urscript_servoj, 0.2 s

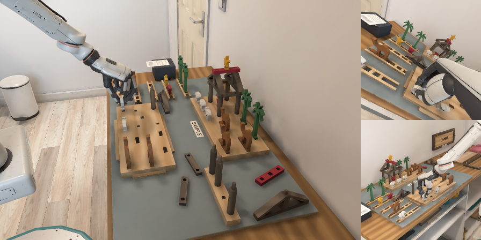R joints -31 9 127 -71 37 90, 546 189 87, 2 -1 -100, 95 -30 2, 7, tips 21 52 176, 33 80 178, 8 82 178, -14 60 80, -31 59 72. Torso joints 501. Base. Camera 280 -807 630, 40 74 -54, 88 -48 -1
servoj([-0.5414, 0.1542, 2.2211, -1.2359, 0.6439, 1.5659])
rq_move(242)
set_thumb([0.021, 0.052, 0.176])
set_index([0.033, 0.080, 0.178])
set_middle([0.008, 0.082, 0.178])
set_ring([-0.014, 0.060, 0.080])
set_little([-0.031, 0.059, 0.072])
set_torso([0.501])
set_base([0.000, 0.000, 0.0000])

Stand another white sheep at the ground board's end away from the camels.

servoj([-0.5451, 0.1614, 2.2142, -1.2355, 0.6598, 1.5737])
rq_move(255)
set_thumb([0.023, 0.066, 0.172])
set_index([0.032, 0.072, 0.175])
set_middle([0.008, 0.076, 0.175])
set_little([-0.030, 0.059, 0.073])
